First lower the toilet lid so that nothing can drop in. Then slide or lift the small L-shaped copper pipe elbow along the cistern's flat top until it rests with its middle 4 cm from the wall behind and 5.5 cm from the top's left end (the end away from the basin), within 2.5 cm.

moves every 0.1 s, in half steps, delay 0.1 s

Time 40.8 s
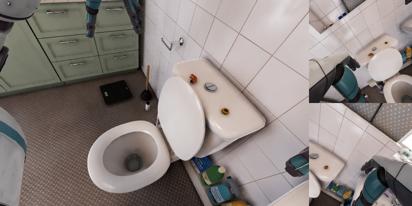C551 R568541269500600501593500537119t521486652i530630654m506630655e591498155 L476551363500600500408500462119t521514652i530370654m506370654e370575351

hold
L513506498497500497500t500497501i500503501m500504500
L529514494493500496500t500493501i500507501m500507500
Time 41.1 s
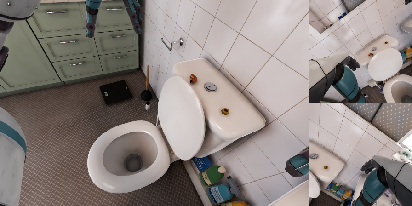C551 R568541269500600501593500537119t521486652i530630654m506630655e591498155 L476551363500600500408500462119t521514652i530370654m506370654e370575351

L548522492490498493500t500490501i500510501m500510500
L562528489487498491500t500489500i500510500m500511500
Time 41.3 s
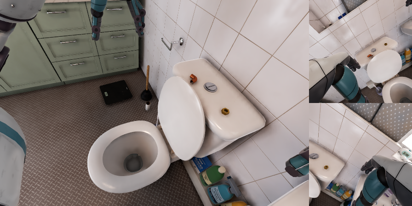C551 R568541269500600501593500537119t521486652i530630654m506630655e591498155 L480553362502600497408500462112t522508653i530376655m506375654e371574352

L572532487483498490500t500490500i500510500m500511500
L577536486481498488500t500490500i500510500m500511500
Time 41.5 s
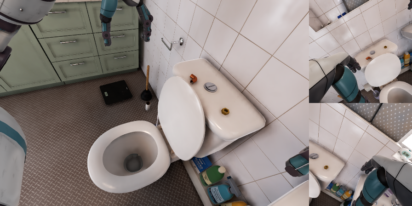C551 R568541269500600500593500537119t521486652i530630654m506630655e591498155 L488556360505600491408501461098t522501653i530383655m506382654e372573353

L582538488482496487500t500489500i500510500m500511500
L583538486482496487500t500489500i500510500m500511500
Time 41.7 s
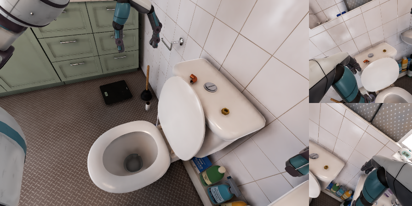C551 R568541269500600500593500537119t521486652i530630654m506630655e591498155 L496560359508598484408502460086t522495653i530389655m506389654e373572354

L581538485481498485500t500495500i500501500m500501500
L581538485481498485500t501483499i500509499m500505499e513482515
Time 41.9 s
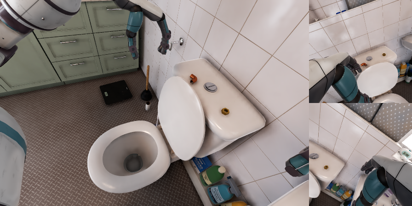C551 R568541269500600500593500537119t521486652i530630654m506630655e591498155 L506564357513597478409502459072t522489653i530395655m506396654e375570356

L581538485481496485500t500499500i500501500m500502500e512476516
L583538486481496485500t500499500m500501500
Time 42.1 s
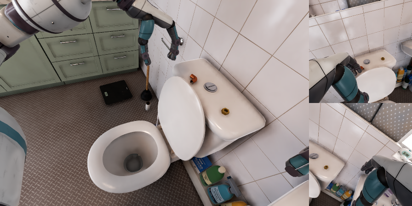C551 R568542269500600500593500537119t521486652i530630654m506630655e591498155 L515568355517594471409504458063t522481653i530398654m506396654e377568358

L583540486481496485500t499505500i500499500m500501500
L581540485481496485500i500501500m500501500
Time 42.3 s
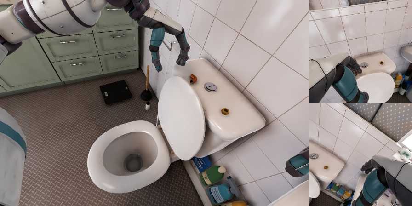C551 R568541269500600500593500537119t521486652i530630654m506630655e591498155 L524572353521591465410504457066t522484653i530397655m506397654e379564361

L574536486482496487500
L565532488487496488500
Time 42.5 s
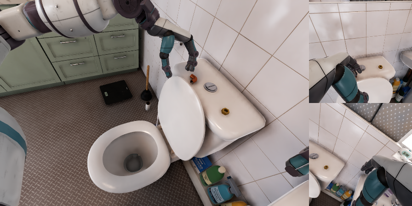C551 R568541269500600500593500537119t521486652i530630654m506630655e591498155 L533576351526587459410505456066t521485653i530398655m506398654e383561364

L553526492488496489500
L541520494491498492500
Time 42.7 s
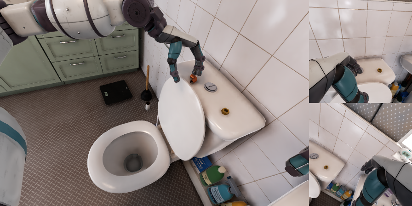C551 R568542269500600500593500537119t521486652i530630654m506630655e591498155 L539579350529584455411506455066t521485653i530398655m506398654e386557366

L525512496494498495500
hold
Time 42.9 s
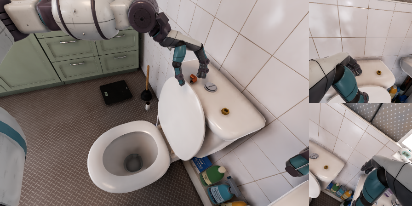C551 R568541269500600500593500537119t521486652i530630654m506630655e591498155 L543581349531582452411507454066t521485653i530399655m506398654e389554368

hold
L500502500
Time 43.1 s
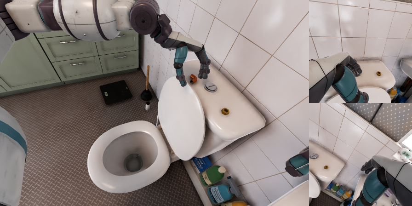C551 R568542269500600500593500537119t521486652i530630654m506630655e591498155 L544581349532582452412507454066t521485653i530399655m506398654e389553368

L504518496t500496500i500504500m500504500
L507536493t500492500i500507500m500507500
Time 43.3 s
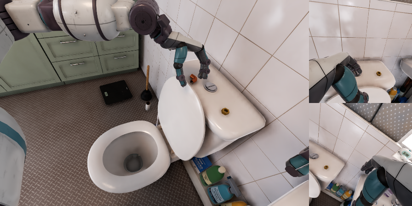C551 R568541269500600501593500537119t521486652i530630654m506630655e591498155 L544583348532582452412507453065t521485653i530399655m506399654e389553368

L508554488t500490500i500510500m500510500
L502562486t500498500i500502500m500501500
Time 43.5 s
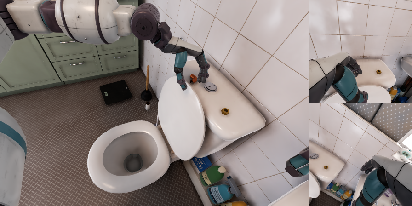C551 R568541269500600501593500537119t521486652i530630654m506630655e591498155 L545586348532582452412507454056t521480653i530404655m506403654e390553368

L486546479500502497500t501487498i500509498m500504499
L466524478500506494500t500500501i500503500m500502500e462536476
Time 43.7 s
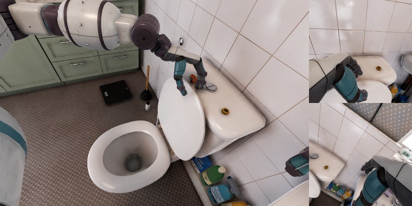C551 R568542269500600500593500537119t521486652i530630654m506630655e591498155 L545593346532582452412507454051t521477653i530406655m506406654e390552369

L448514474501510493500t500498500i500503500m500504500e446556462
L432512471501512493500t500499500i500501500m500500501e435572447
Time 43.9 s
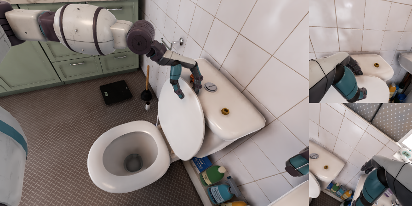C551 R569542269500600500593500537119t521486652i530630654m506630655e591498155 L541595343532581451411509456044t522473653i530409654m506408654e386556366

L421514468501514493500t501485497i500510498m500503499
L411516468502516491500t502476494i500516496m500507498
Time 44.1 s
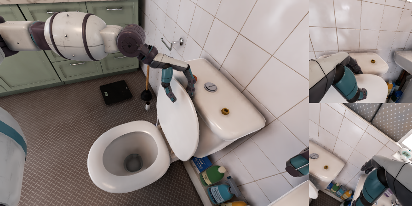C551 R568542269500600501593500537119t521486652i530630654m506630655e591498155 L533596340533580450409512460043t522472653i530410654m506408654e379564361

L405520465502516491500t501483496i500512497m500505498
L399524465504516490500t499512503i500494502m500499501e417572392
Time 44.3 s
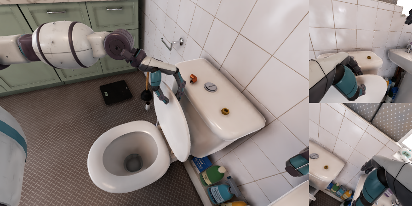C551 R568542269500600501593500537119t521486652i530630654m506630655e591498155 L520599336533580450407517467017t523455649i530420652m506414653e366578346

L398530467505514488500t498520505i500488504m500497502e418560382
L398538470505514488500t498519504i500489503e425556375
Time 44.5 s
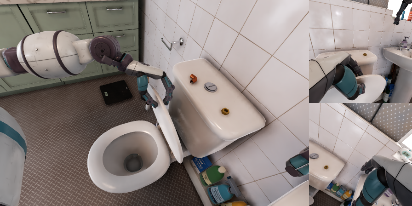C551 R568541269500600501593500537119t521486652i530630654m506630655e591498155 L512601333534580450407521471028t522463652i530415654m506412653e361582340

L401544469507514490500t500507501
L404550472508514488500t500501500i500501499
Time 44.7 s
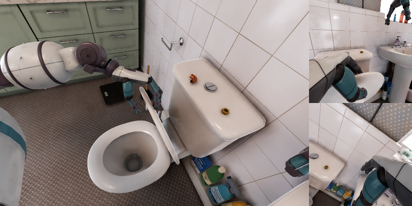C551 R568542269500600501593500537119t521486652i530630654m506630655e591499155 L498606329535580451407527477045t521475654i530408656m506410655e348591318

L407556472508512488500
L409560472509512487500i500502499
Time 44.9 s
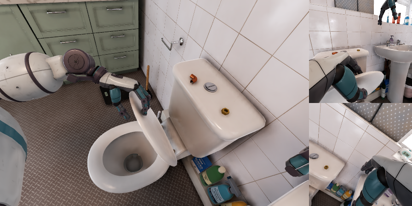C551 R568541269500600501593500537119t521486652i530630654m506630655e591498155 L490611327537580452407531481044t521474654i530409655m506410655e345594310

L411566473511512485500t500499500i500501500
L415570474509510484500
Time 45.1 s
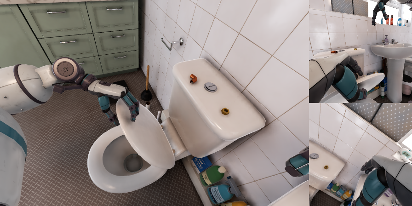C551 R568541269500600501593500537119t521486652i530630654m506630655e591498155 L481617323539579454408537486043t521474654i530410654m506411655e341598295

L420576476510508483500
L424582474512506481500
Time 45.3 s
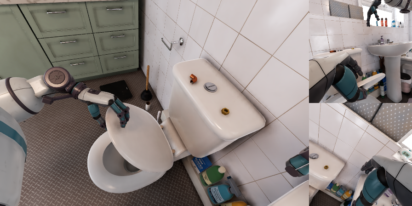C551 R568541269500600501593500537119t521486652i530630654m506630655e591498155 L472625321544578456411544490043t521474654i530411655m506411655e339602279

L429588474510504480500t500499499e510520388
L432592474510504477500e496492418
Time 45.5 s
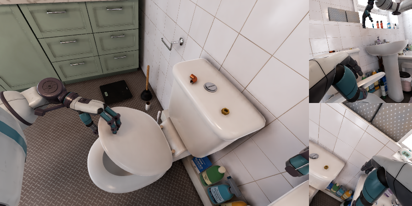C551 R568541269500600501593500537119t521486652i530630654m506630655e591498155 L464634318549577459414551493043t522474654i530411655m506411655e340605263

L436596475512504475500t500498499e484472453
L441600479511502473500e486476477
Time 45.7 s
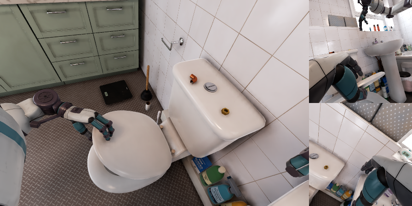C551 R568541269500600501593500537119t521486652i530630654m506630655e591498155 L457643315556573462420560496043t522474653i530411655m506411655e340606253

L447604481511500473500e510510471
L452606484511500473500e534542466
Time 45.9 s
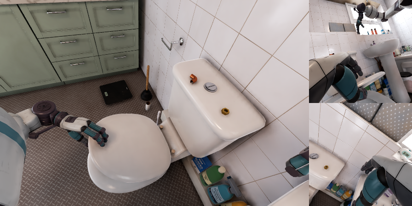C551 R568541269500600501593500537119t521486652i530630654m506630655e591498155 L451654313564568465427568499042t522474653i530411655m506411655e339603249

L462604485512502475500t499498500
L470598489509502478500
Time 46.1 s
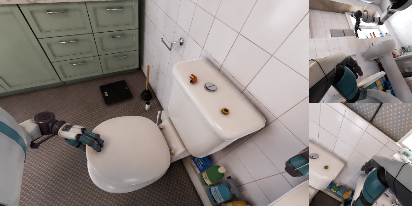C551 R568541269500600501593500537119t521486652i530630654m506630655e591498155 L445667310573561469437577503042t522474653i530411655m506411655e345611243

L477588493509502481500
L484578494509502484500
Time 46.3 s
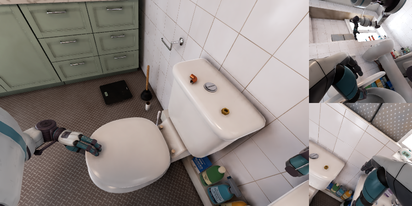C551 R568541269500600501593500537119t521486652i530630654m506630655e591498155 L443674309577557471442581504042t522474653i530411655m506411655e348614242

L490566496506504487500e529536521
L491554498505504488500t498498501e524528524
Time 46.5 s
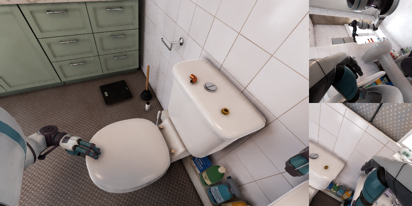C551 R568541269500600501593500537119t521486652i530630654m506630655e591498155 L441682308581552473448585507042t522474653i530411655m506411655e353619241

L492542500504502493500e518520519
L487532499504502496500
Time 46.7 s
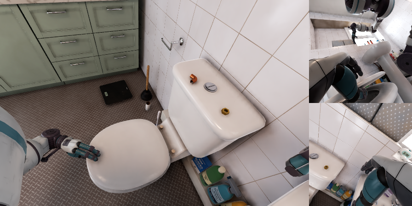C551 R568541269500600501593500537119t521486652i530630654m506630655e591498155 L440687308583549473452587509043t521474654i530411655m506411655e356622243

L477520498
L469510499t500497499
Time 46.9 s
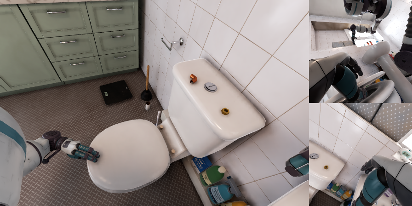C551 R568542269500600501593500537119t521486652i530630654m506630655e591498155 L438690308584547473454588510043t520474654i530411655m506411655e357624244

L464508497
L466510496t501497499
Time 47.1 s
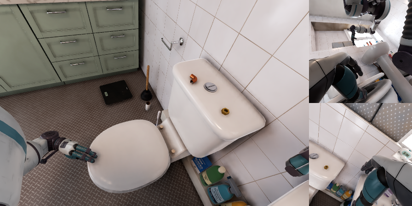C551 R568542269500600501593500537119t521486652i530630654m506630655e591498155 L435691307584548473453588511043t520474654i530411655m506411655e357624245

L466506496t501497499
L467502497
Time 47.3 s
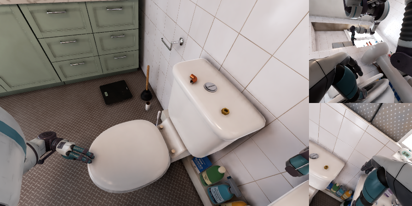C551 R568541269500600501593500537119t521486652i530630654m506630655e591498155 L431692307584548473453588511042t521473653i530411655m506411655e356623245

L480498498
Lt500501500
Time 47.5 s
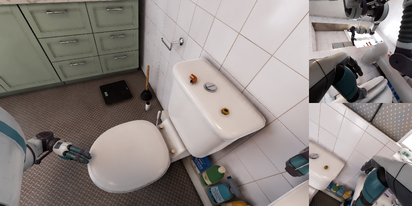C551 R568541269500600501593500537119t521486652i530630654m506630655e591498155 L428692307583548473453588511040t521471653i530411655m506411655e355622245

hold
Lt500502501
L500496500t500503501i500498500m500499500
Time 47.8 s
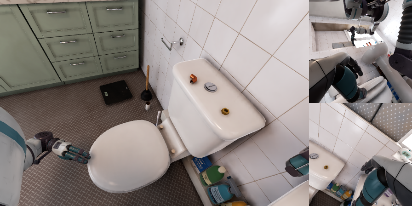C551 R568542269500600501593500537119t521486652i530630654m506630655e591498155 L427692307583548473453588511041t521472653i530411655m506411655e355622245

L501474499t500503500m500498500
L503444497501502501500i500498500e472468483
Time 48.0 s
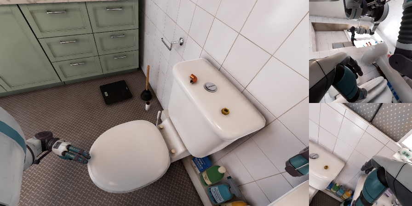C551 R568542269500600500593500537119t521486652i530630654m506630655e591498155 L427691307583548473453588511043t521474654i530410655m506410655e355622245

L514416502509506511500
L529400510515510519500
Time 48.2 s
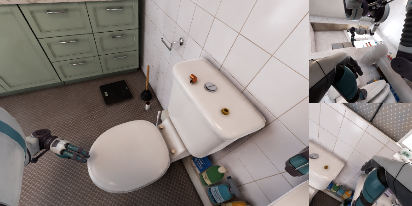C551 R568542269500600500593500537119t521486652i530630654m506630655e591498155 L428684306582550472451586512046t521475653i530409655m506409655e352619243

L543396518518512525500e447438511
L552398523520512526500e428414553
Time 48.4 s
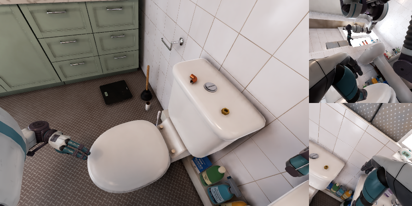C551 R568541269500600500593500537119t521486652i530630654m506630655e591498155 L432673308576559473445581520046t521475653i530409655m506409655e347613242

L561402525521514524500e426406584
L565408527521514524500e446422589
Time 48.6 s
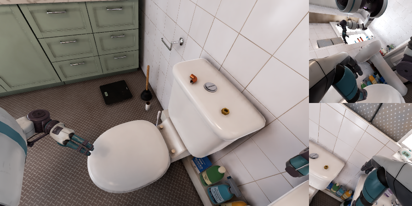C551 R568542269500600500593500537119t521486652i530630654m506630655e591498155 L438663311568569474438572529046t521475653i530409655m506409655e339604247

L571410529520514523500e468444592
L572414530520514523500
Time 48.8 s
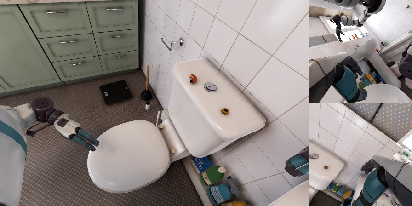C551 R568541269500600500593500537119t521486652i530630654m506630655e591498155 L445654314559577476433563538046t521475653i530409655m506409655e333595257

L575418533521514524500
L577420535521512524500
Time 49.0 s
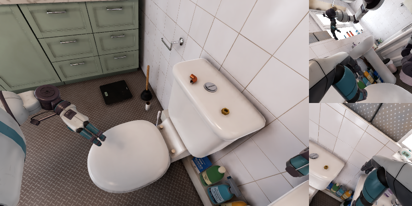C551 R568541269500600500593500537119t521486652i530630654m506630655e591498155 L452645317550584478430554546046t521475653i530409655m506409655e331589269

L580422537521512524500e512444654
L581424536522514526500e528444666
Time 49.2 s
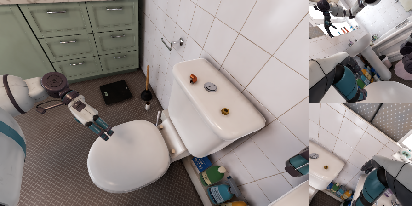C551 R568541269500600500593500537119t521486652i530630654m506630655e591498155 L460637321540590483427543554046t521475653i530409655m506409655e331584283

L584428536522516526500e554486655
L585430537521514524500e580530638
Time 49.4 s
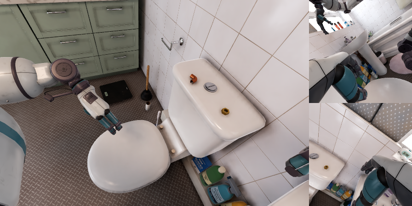C551 R568542269500600500593500537119t521486652i530630654m506630655e591498155 L471627326527596490427527563046t521475653i530409655m506409655e337578309

L584432538520508526500e595542630
L582436537520502526500e605528628
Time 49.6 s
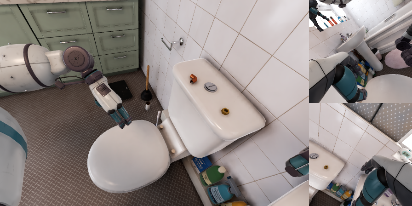C551 R568541269500600500593500537119t521486652i530630654m506630655e591498155 L479620330518598496427516567046t521475653i530409655m506409655e347582324

L580440537517498523500e601484630
L580442537515494522500e595450627
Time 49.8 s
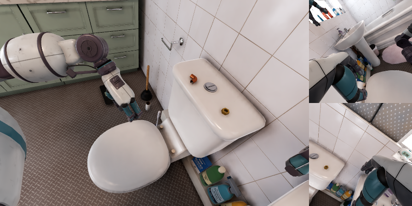C551 R568541269500600500593500537119t521486652i530630654m506630655e591498155 L488613335509600503426505567046t521475653i530409655m506409655e359581338

L578444539511490515500e589442608
L581442541506486505500
